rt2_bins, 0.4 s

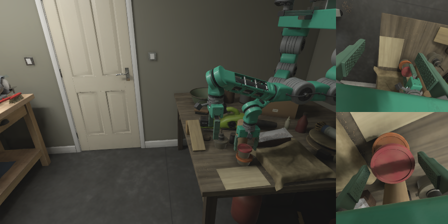R 365 163 97, 0 0 -100, 100 0 0, 100. L 593 325 317, 0 0 -100, 0 -100 0, 104. Base. Camera 770 1097 771, 3 -91 -42, -100 -2 -3

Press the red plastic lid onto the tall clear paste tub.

0 128 131 168 128 128 128 11 128 128 128 128 128 128 0 128 128 128
